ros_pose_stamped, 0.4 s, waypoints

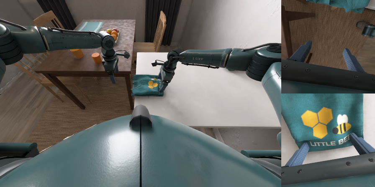R 528 -129 805, 0 20 -98, 100 -1 0, 108. L 531 153 870, 0 1 -100, -100 5 0, 83. Base. Head 0 54. Camera 102 0 1287, 58 0 -81, 0 -100 0
right_pose: {position: {x: 0.5277, y: -0.1285, z: 0.8047}, orientation: {x: -0.706, y: -0.702, z: -0.069, w: 0.072}}
right_gripper: {position: 0.1076}
left_pose: {position: {x: 0.5311, y: 0.1534, z: 0.8702}, orientation: {x: -0.689, y: 0.725, z: 0.005, w: 0.002}}
left_gripper: {position: 0.0831}
base: {forward: 0.0000, left: 0.0000, turn_left: 0.000}
head: {pan: 0.001, tilt: 0.948}

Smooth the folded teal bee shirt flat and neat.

right_pose: {position: {x: 0.5275, y: -0.1285, z: 0.8036}, orientation: {x: -0.706, y: -0.702, z: -0.069, w: 0.072}}
right_gripper: {position: 0.1077}
left_pose: {position: {x: 0.5310, y: 0.1000, z: 0.8671}, orientation: {x: -0.689, y: 0.725, z: 0.005, w: 0.002}}
left_gripper: {position: 0.1098}
base: {forward: 0.0000, left: -0.0001, turn_left: 0.000}
